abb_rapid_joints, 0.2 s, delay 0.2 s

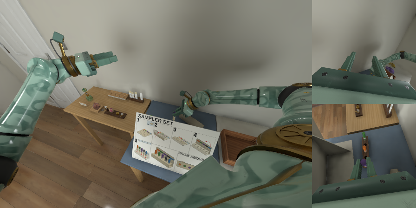R joints 52 79 -80 104 -91 32 -44, 433 -349 179, 42 45 -78, 73 -68 0, 15. L joints 67 10 -42 71 132 -60 142, 566 -83 537, 7 -100 3, -100 -7 5, 50. Torso joints 437. Base. Head -28 45. Camera 108 -38 697, 62 -33 -71, -47 -88 0
T_ROB_R: MoveAbsJ [51.8,78.6,-80.0,104.4,-90.7,32.0,-43.8], vmax, fine, tool0;
T_ROB_R: g_MoveTo 15.4;
T_ROB_L: MoveAbsJ [67.1,9.7,-41.7,70.6,132.3,-59.9,141.8], vmax, fine, tool0;
T_ROB_L: g_MoveTo 50.3;
Set_torso [437.4];
Set_base [0.0,0.0,0.0];
Set_head [-28.0,45.0];

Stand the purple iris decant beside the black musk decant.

T_ROB_R: MoveAbsJ [48.2,86.7,-77.4,100.0,-74.5,29.6,-53.5], vmax, fine, tool0;
T_ROB_R: g_MoveTo 9.0;
Set_base [0.2,0.0,0.0];
Set_head [-27.9,45.0];
